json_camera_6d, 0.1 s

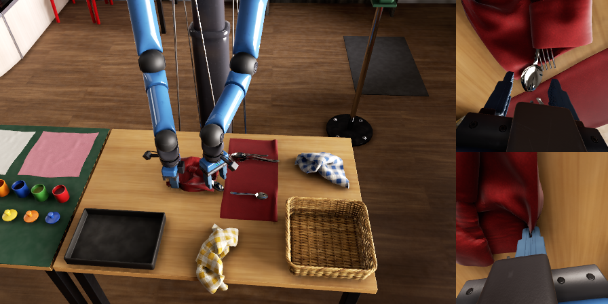R -198 120 1487, 4 70 71, -10 71 -70, 3. L -45 102 1453, 3 70 72, 76 -48 43, 57. Base. Camera 1156, -3 -70 -72
{"right": {"position": [-0.198, 0.120, 1.487], "rotation": [0.994, 0.043, -0.096, -0.098, 0.711, -0.697], "gripper": 0.003}, "left": {"position": [-0.045, 0.102, 1.453], "rotation": [-0.645, -0.531, 0.549, 0.763, -0.480, 0.432], "gripper": 0.057}, "base": [0.000, 0.000, 0.000]}

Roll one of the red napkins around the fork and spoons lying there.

{"right": {"position": [-0.199, 0.120, 1.491], "rotation": [0.995, 0.044, -0.095, -0.098, 0.714, -0.693], "gripper": 0.000}, "left": {"position": [-0.044, 0.113, 1.463], "rotation": [-0.662, -0.521, 0.539, 0.749, -0.492, 0.444], "gripper": 0.057}, "base": [0.000, 0.000, 0.000]}
